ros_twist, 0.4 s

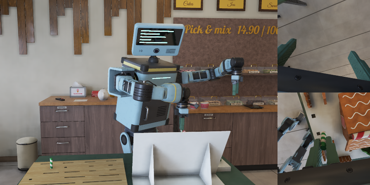R 345 -52 974, -1 0 -100, 81 -58 0, 11. L 415 431 1151, -1 -1 -100, -35 94 0, 110. Base. Camera 1323 -1241 1367, -75 65 -12, 66 76 0

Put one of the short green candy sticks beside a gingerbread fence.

right_twist: {linear: {x: -0.010, y: 0.100, z: -0.164}, angular: {x: 0.00, y: 0.00, z: 0.00}}
right_gripper: {position: 0.009}
left_twist: {linear: {x: 0.000, y: 0.000, z: 0.000}, angular: {x: 0.00, y: 0.00, z: 0.00}}
left_gripper: {position: 0.110}
cmd_vel: {linear: {x: 0.000, y: 0.000}, angular: {z: 0.000}}
